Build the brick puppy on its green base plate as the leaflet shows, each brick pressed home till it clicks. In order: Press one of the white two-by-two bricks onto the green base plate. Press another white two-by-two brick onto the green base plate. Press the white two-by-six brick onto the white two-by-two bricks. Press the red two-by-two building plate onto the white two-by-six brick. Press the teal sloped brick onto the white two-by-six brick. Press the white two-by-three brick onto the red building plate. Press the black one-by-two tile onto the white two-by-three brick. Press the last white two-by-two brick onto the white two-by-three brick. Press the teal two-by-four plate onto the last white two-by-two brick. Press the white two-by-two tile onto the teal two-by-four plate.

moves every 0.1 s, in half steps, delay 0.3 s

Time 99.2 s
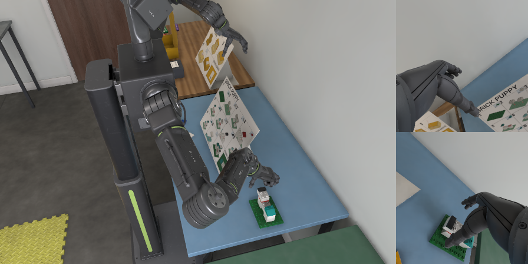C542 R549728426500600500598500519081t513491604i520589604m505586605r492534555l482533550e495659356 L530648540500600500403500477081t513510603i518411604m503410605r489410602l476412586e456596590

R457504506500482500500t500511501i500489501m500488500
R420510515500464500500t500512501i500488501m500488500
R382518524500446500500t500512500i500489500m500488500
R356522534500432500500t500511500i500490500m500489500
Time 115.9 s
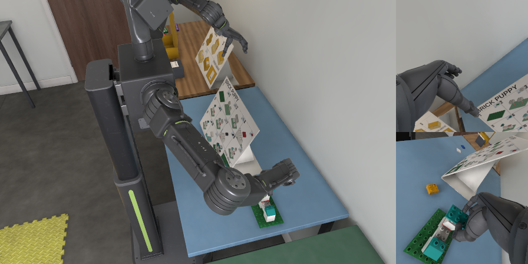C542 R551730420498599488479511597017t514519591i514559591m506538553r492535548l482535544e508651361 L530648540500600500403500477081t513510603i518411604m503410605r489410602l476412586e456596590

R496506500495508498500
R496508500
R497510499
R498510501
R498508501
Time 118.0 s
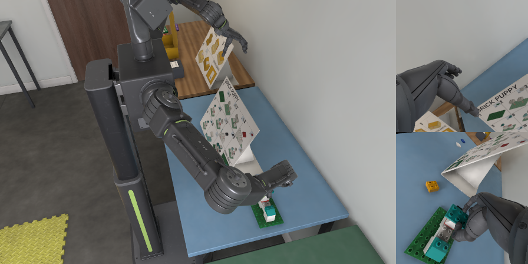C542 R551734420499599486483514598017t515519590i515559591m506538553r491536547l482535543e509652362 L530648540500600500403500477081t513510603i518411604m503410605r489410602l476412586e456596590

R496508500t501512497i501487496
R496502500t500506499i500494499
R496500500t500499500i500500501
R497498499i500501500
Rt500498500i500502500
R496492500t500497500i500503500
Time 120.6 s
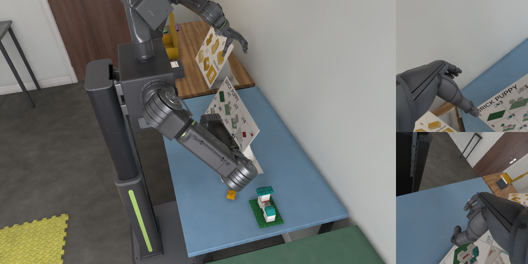C542 R484731489501600495440505580027t514512590i513566591m506537562r491534555l482533549e521680400 L530648540500600500403500476081t513510603i518411604m503410605r489410602l476412586e456596590

R470558650508478503500
R482572620507482501500e436524614
R490574577e431534569
R495564541e436538534
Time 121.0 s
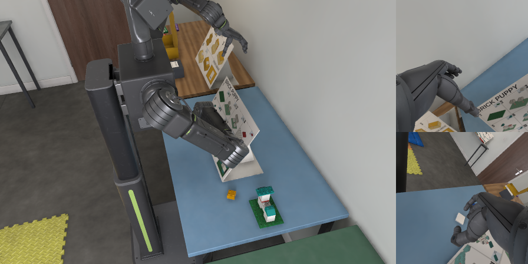C542 R476737516500600497429502570027t514512590i513566591m506537562r491534555l482533549e519687430 L530648540500600500403500476081t513510603i518411604m503410605r489410602l476412586e456596590

R498546516e455528512
Re476518503
hold
hold
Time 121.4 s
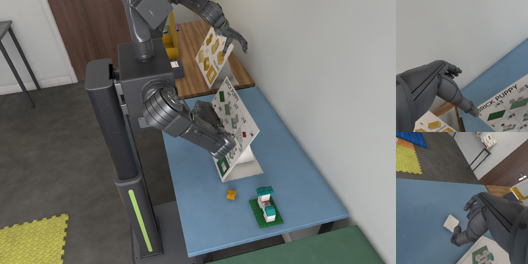C542 R474747529500600499425500566027t514512590i513566591m506537562r491534555l482533549e509691444 L530648540500600500403500476081t513510603i518411604m503410605r489410602l476412586e456596590

hold
hold
hold
hold
R498498496
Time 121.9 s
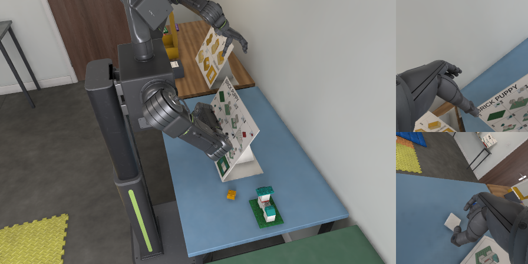C542 R474750530500600500425500566027t514512590i513566591m506537562r491534555l482533549e506693445 L530648540500600500403500477081t513510603i518411604m503410605r489410602l476412586e456596590

hold
R500500496
hold
R498500496
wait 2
R500512496
R501526493500498500500
R500534494
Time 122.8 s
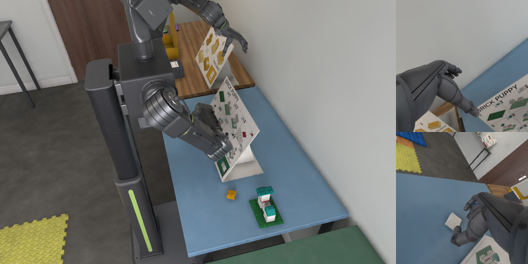C542 R474750529500600500425500566027t514512590i513566591m506537562r491534555l482533549e506693444 L530648540500600500403500477081t513510603i518411604m503410605r489410602l476412586e456596590

R500532496
R499524498
R499516498t500502500i500498500
R499510498t500504500i501495500
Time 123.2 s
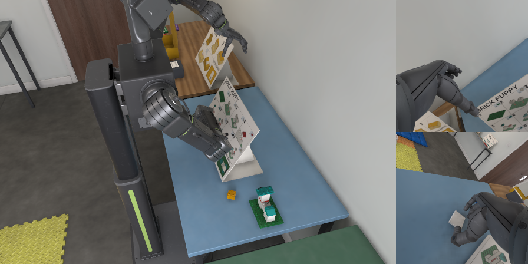C542 R474754529500600500424500565027t514512590i513566591m506537562r491534555l482533549e505694444 L530648540500600500403500477081t513510603i518411604m503410605r489410602l476412586e456596590

hold
Rt500503500i500495500
R498500496t500502501i500496501
Rt500502500i500496501
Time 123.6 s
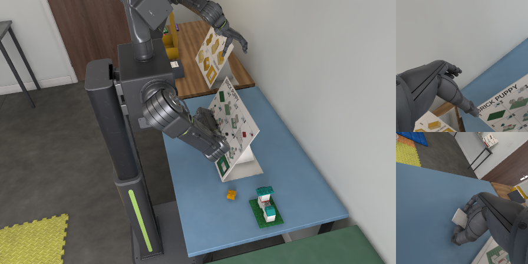C542 R474756529500600500424500565023t513514590i514563591m506537562r491534555l482533549e504694445 L530648540500600500403500477081t513510603i518411604m503410605r489410602l476412586e456596590

Rt500502500i500496501
Rt500499500i500499500
Rt500502499i500498499m500500499r500500499
Rt501504499i501496498m500500497r500500497l500500498
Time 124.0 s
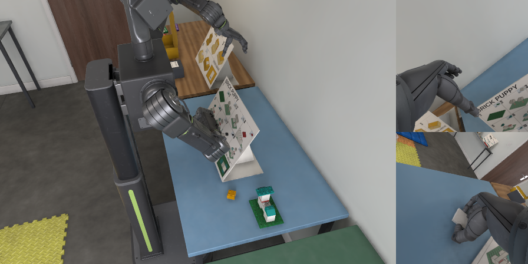C542 R474756529500600500424500565019t513517591i514559591m506537562r491534555l482533549e504695445 L530648540500600500403500477081t513510603i518411604m503410605r489410602l476412586e456596590

R498498496l501500498
R499484492500502500500t501504499i501495499m500500497
R500466478500506500500t500504499m500500497r500500498l501501498
R504450447498512501500r500500498
R510442412498518501500m500500497r500500498l500500498
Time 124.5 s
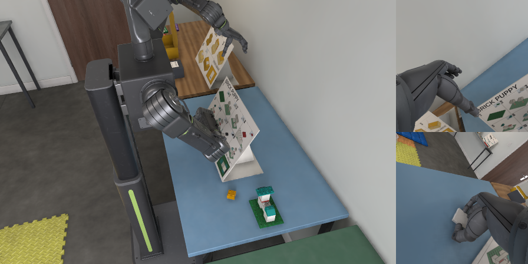C542 R474756529500600500424500565017t514518590i514558591m506537560r491534553l482533548e504695445 L530648540500600500403500477081t513510603i518411604m503410605r489410602l476412586e456596590

R517442381496520502500
R524444363496522502500m500500498r500500498l500500498
R530448356494524502500
R538450353494524502500m500501498r500501498
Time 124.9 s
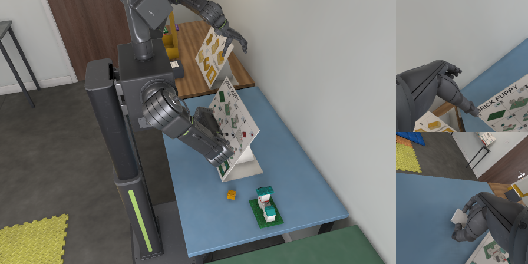C542 R475751524500600500427500568017t514519591i514558591m506537557r491534551l482534546e507695437 L530648540500600500403500477081t513510603i518411604m503410605r489410602l476412586e456596590

R545452356494524502500
R554452357494522502500
R562452360494522502500
R570454364494520502500
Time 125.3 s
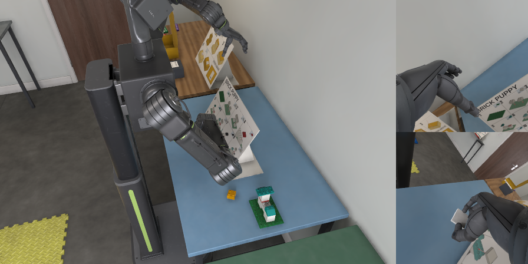C542 R480742501499600498437501578017t514519591i514558591m506537554r492534549l482534544e512693413 L530648540500600500403500477081t513510603i518411604m503410605r489410602l476412586e456596590

R576454368494520502500
R584456371494520502500
R590456377494520502500
R596456381494518502500
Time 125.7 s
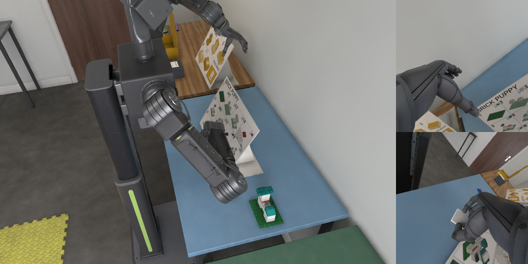C542 R489734479498600496447502585017t514519591i514558591m506538553r492535548l482534544e513683389 L530648540500600500403500477081t513510603i518411604m503410605r489410602l476412586e456596590

R602456385496518502500
R608458389496518502500
R612458394496518502500
R616460397496518502500
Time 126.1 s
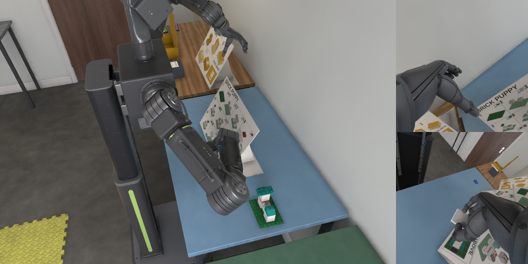C542 R503727459496600494457504590017t514519591i514558591m506538553r492535548l482534544e510668370 L530648540500600500403500477081t513510603i518411604m503410605r489410602l476412586e456596590

R620464402496518502500
R621472406496518502500
R624484407496518502500
R622502412496516502500
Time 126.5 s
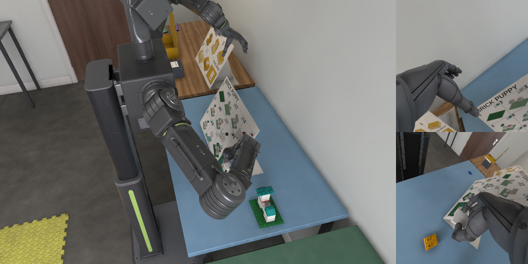C542 R520721442494600493465505594017t514519591i514558591m506538553r492535548l482534544e505655360 L530648540500600500403500477081t513510603i518411604m503410605r489410602l476412586e456596590

R603530428498514501500
R578554447498510501500e524520523
R547562468
R524554484
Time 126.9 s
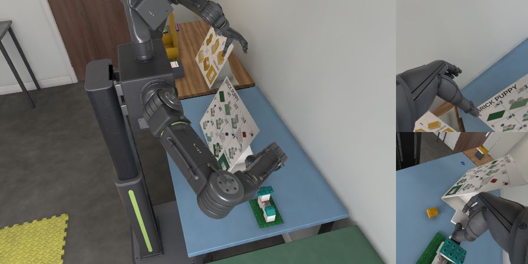C542 R540718427492599492475506597017t514519591i514558591m506538553r492535548l482534544e504651358 L530648540500600500403500477081t513510603i518411604m503410605r489410602l476412586e456596590

R509536494
R499520498
hold
hold
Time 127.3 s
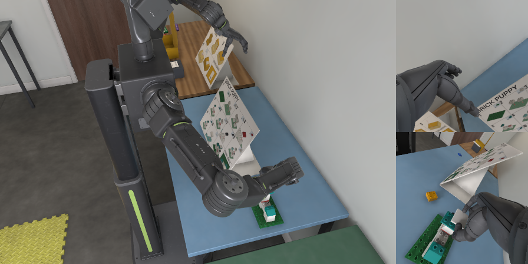C542 R550726421491599492479506598017t514519591i514558591m506538553r492535548l482534544e507654361 L531648540500600500403500477081t513510603i518411604m503410605r489410602l476412586e456596590

hold
hold
hold
R498498501
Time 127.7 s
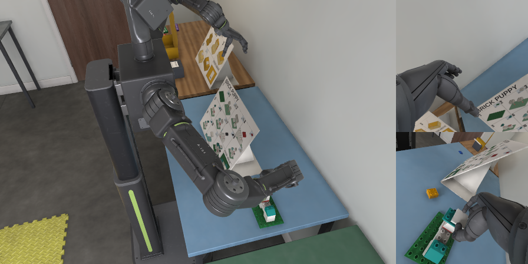C542 R551729420491599491479507598017t514519591i514558591m506538553r492535548l482534544e508655362 L530648540500600500403500477081t513510603i518411604m503410605r489410602l476412586e456596590

R499498503
R497498503
R497498503
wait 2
R498498501
hold
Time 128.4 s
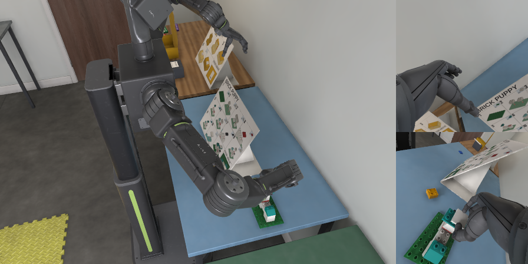C542 R550729421491599491479507597017t514519591i514558591m506538553r492535548l482534544e508655362 L530648540500600500403500477081t513510603i518411604m503410605r489410602l476412586e456596590

hold
R499500498497504499500
R499504498497506499500
R498506496
R499508498
R497510499
R498508501
R498506501
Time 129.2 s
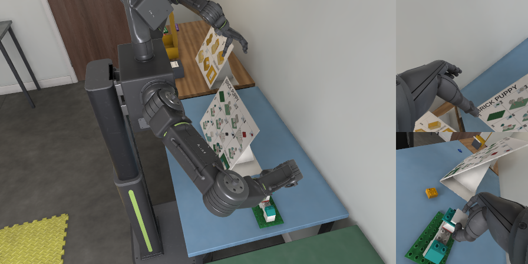C542 R551729420491599490481508598017t514519591i514558591m506538553r492535548l482534544e508655362 L530648540500600500403500477081t513510603i518411604m503410605r489410602l476412586e456596590

hold
hold
hold
Rt499507498i501491497m500499501r500501499l500501500
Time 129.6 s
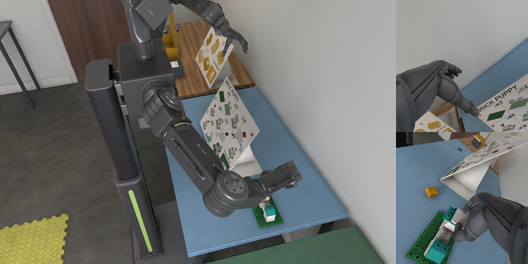C542 R551731420491599490481508598017t514519591i514558591m506538553r492535548l482534544e508655362 L530648540500600500403500477081t513510603i518411604m503410605r489410602l476412586e456596590

R498504501t500512496i502487494
R498508501t500513496i502486494m499500500l500501499
R498512501m500501499r500501499
R498516501t500513495
R498518501
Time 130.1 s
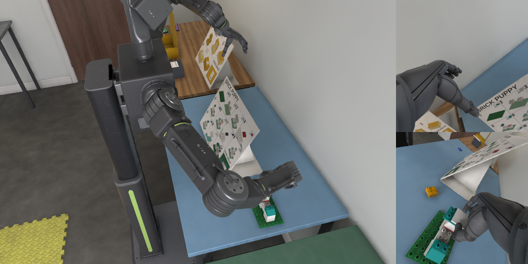C542 R551731420491599490482508598017t514519591i514558591m506537554r492535548l482535544e508656362 L530648540500600500403500477081t513510603i518411604m503410605r489410602l476412586e456596590

hold
R498516501
hold
hold
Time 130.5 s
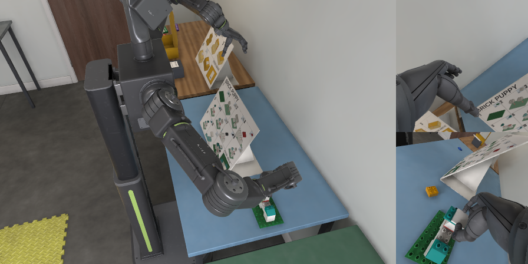C542 R551732420492599490482508598017t514519590i514558591m506538553r492536547l482535543e508656362 L530648540500600500403500477081t513510603i518411604m503410605r489410602l476412586e456596590

hold
R498506501t500512497i502487495
R498502501t500505499i501494498
R498498501t500499500i500499500
R496496502i500501500
Rt500498500i500502500
R496492502t499500500i500501500
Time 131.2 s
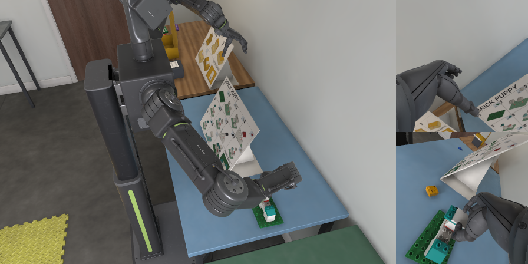C542 R551732420492599490481508598017t515519590i514559591m506538553r492536547l482535543e508656363 L530648540500600500403500477081t513510603i518411604m503410605r489410602l476412586e456596590

R502470504t500498500i500502500
R510444509501500497500t499493501i499508500m500499504r500500502l500499503
R536422531507500495500t499488506i499513505m500500505r500500503
R563412554511500491500t499488507i499511506m500500505r500499503l500498505
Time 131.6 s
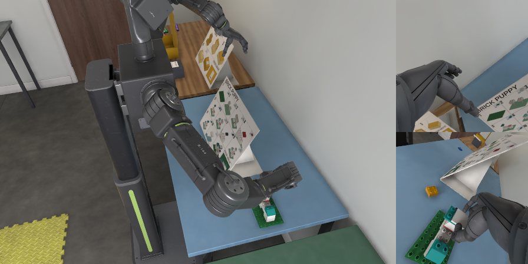C542 R551731421491599490481508598019t514518589i514560591m506538553r492536547l482535543e508656362 L531648540500600500403500476081t513510603i518411604m503410605r489410602l476412586e456596590

R580414569513500490500i499508506m500500505r500498506
R582422570513498488500t499496503l500500502
R570438560511500491500i500502501m500499503l501500501
R553452545508500493500l501500501
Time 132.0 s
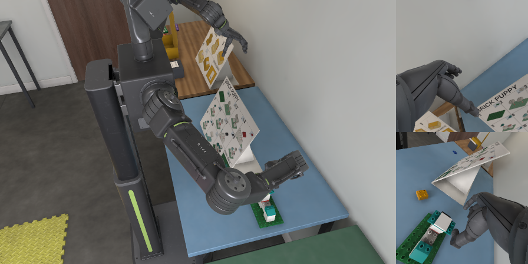C542 R557720426494600494482505598037t513506595i513573596m506538558r492536550l482533547e510654363 L530648540500600500403500476081t513510603i518411604m503410605r489410602l476412586e456596590

R531470528r500500501e524496523
Rm500500501l500500501
Rl500500501
hold
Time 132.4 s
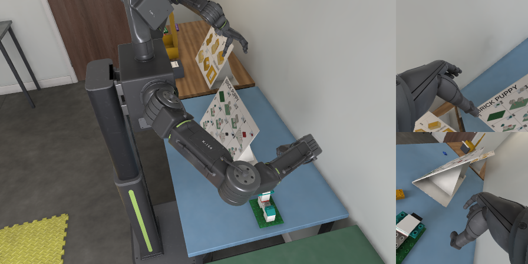C542 R568710435499600499481500598040t513503597i513576598m506537562r492534555l482533549e517655369 L531648540500600500403500477081t513510603i518411604m503410605r489410602l476412586e456596590

hold
R498498501
hold
hold
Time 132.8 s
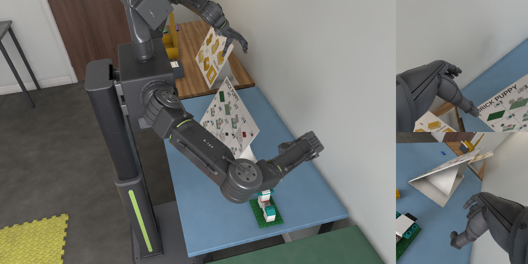C542 R570709436500600500481500598040t513503597i513576598m506537562r492534555l482533550e518654371 L530648540500600500403500477081t513510603i518411604m503410605r489410602l476412586e456596590

hold
hold
hold
hold
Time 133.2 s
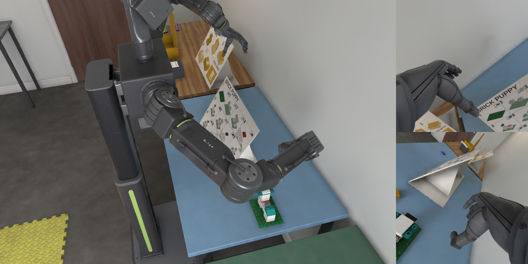C542 R570709436500600500481500598040t513503597i513576598m506537562r492534555l482533550e518654371 L530648540500600500403500477081t513510603i518411604m503410605r489410602l476412586e456596590

hold
hold
hold
hold
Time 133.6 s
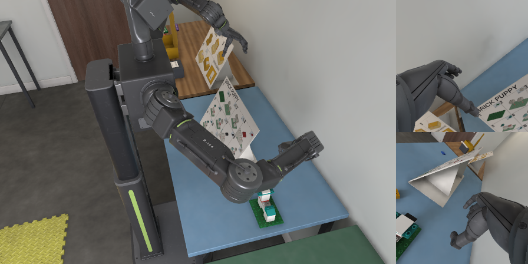C542 R570709436500600500481500598040t513503597i513576598m506537562r492534555l482533550e518654371 L530648540500600500403500477081t513510603i518411604m503410605r489410602l476412586e456596590

done
